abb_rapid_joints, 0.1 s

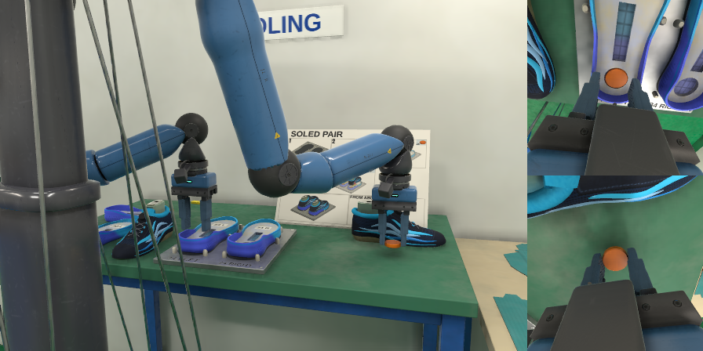R joints 31 10 93 0 -103 -41, 440 -429 887, 0 0 -100, 19 -98 0, 35. L joints -53 -10 121 0 -111 62, 252 -13 921, 0 0 -100, 15 -99 0, 42. Torso joints 763. Base. Camera -559 -637 1205, 87 47 -17, 47 -88 -2
T_ROB_R: MoveAbsJ [30.6,9.9,92.9,0.0,-102.7,-41.4], vmax, fine, tool0;
T_ROB_R: g_MoveTo 35.4;
T_ROB_L: MoveAbsJ [-53.1,-9.6,120.9,-0.1,-111.3,61.5], vmax, fine, tool0;
T_ROB_L: g_MoveTo 42.5;
Set_torso [763.0];
Set_base [0.0,0.0,0.0];

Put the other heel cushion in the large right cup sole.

T_ROB_R: MoveAbsJ [26.8,3.4,103.1,0.0,-106.6,-37.6], vmax, fine, tool0;
T_ROB_R: g_MoveTo 29.7;
T_ROB_L: MoveAbsJ [-45.2,-8.6,122.0,-0.1,-113.4,41.5], vmax, fine, tool0;
Set_base [-0.1,0.1,0.0];
